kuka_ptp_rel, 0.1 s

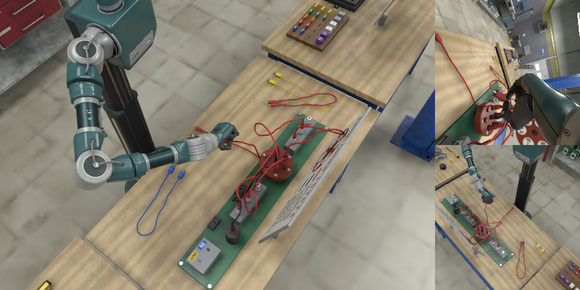R joints 65 53 -98 108 -66 18 87, 473 -20 1025, 46 33 -82, -28 94 22, 0, tips 19 36 106, 19 53 109, 7 45 62, -10 43 55, -22 42 51. Torso joints 887. Base. Camera 836 -660 2181, -30 44 -85, 87 49 -5

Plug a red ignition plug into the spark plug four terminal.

PTP_REL {A1 -0.58, A2 0.47, A3 -0.25, A4 -0.15, A5 -1.38, A6 -3.82, A7 -0.56}
